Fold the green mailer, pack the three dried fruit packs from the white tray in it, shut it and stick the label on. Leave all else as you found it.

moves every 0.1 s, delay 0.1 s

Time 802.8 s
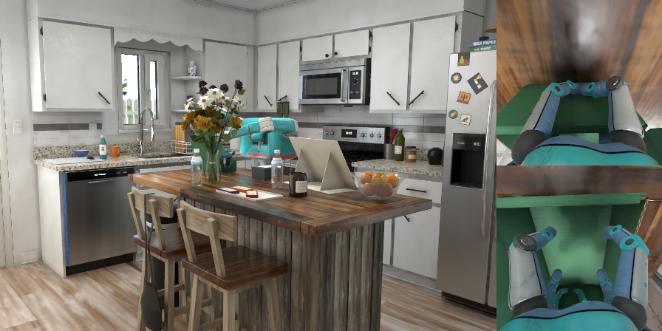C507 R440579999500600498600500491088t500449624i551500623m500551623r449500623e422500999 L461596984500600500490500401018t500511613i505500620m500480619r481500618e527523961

R512460514491500500500
R517460518487499500500
R524467515486499500500
R533485503490500500500
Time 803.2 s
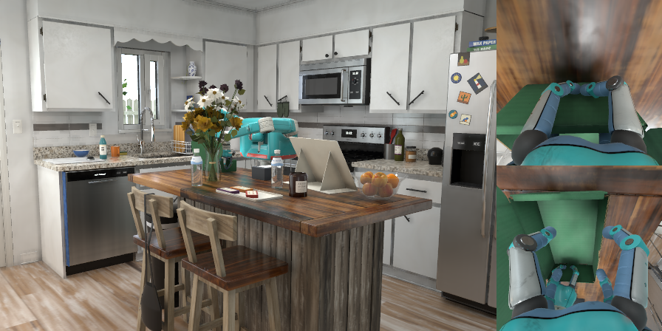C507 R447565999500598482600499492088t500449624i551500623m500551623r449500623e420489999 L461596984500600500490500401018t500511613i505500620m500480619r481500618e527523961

R538502491494500500500
R539511484497500500500
R539514482498500500500
R539514482498500500500 L501498501
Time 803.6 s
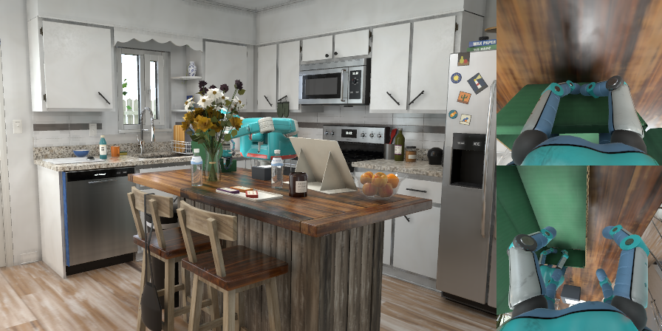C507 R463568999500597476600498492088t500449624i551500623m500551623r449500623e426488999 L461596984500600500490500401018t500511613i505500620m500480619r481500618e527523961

R536514483498500500500e523503469
R530516483498499500500
R520517484
R508518485499500500500
